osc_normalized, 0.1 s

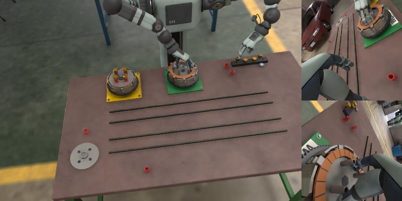R 388 -23 85, 23 -9 -97, 29 96 -3, 80, tips 10 -8 103, 19 85 106, 5 85 105, -8 34 55. L 425 287 169, 0 -1 -100, -48 88 -1, 75, tips 13 5 104, 20 -83 105, 5 -83 105, -8 -34 55. Base. Camera 1364 -195 1052, -63 -1 -78, 9 99 -9

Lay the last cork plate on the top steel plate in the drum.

[0.000, 0.000, 0.000, 0.000, 0.000, 0.000, -0.90, 0.000, 0.000, 0.000, 0.000, 0.000, 0.000, 0.000, 0.000, 0.000, 0.000, 0.000, 0.000, 0.000, 0.000, 0.000, 0.000, 0.000, 0.000, -0.85, 0.000, 0.000, 0.000, 0.000, 0.000, 0.000, 0.000, 0.000, 0.000, 0.000, 0.000, 0.000, 0.000, 0.000, 0.000]
